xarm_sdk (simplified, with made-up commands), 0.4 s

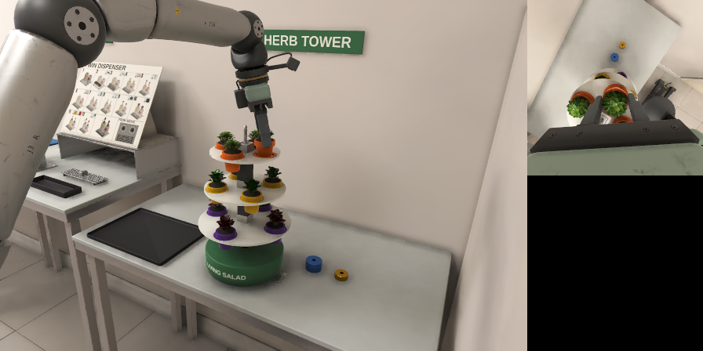R 638 -88 350, 12 -17 -98, -80 -60 0, 45. Base. Camera -58 -470 560, 82 45 -35, 49 -87 2
arm.set_servo_cartesian([638.2, -88.5, 349.8, 179.9, -11.9, -53.0])
arm.set_gripper_position(350)
base.move(0.0, 0.0, 0.0)

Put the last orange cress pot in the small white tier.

arm.set_servo_cartesian([638.0, -89.0, 329.0, 179.9, -11.9, -53.0])
arm.set_gripper_position(313)
base.move(0.0, -0.2, 0.0)
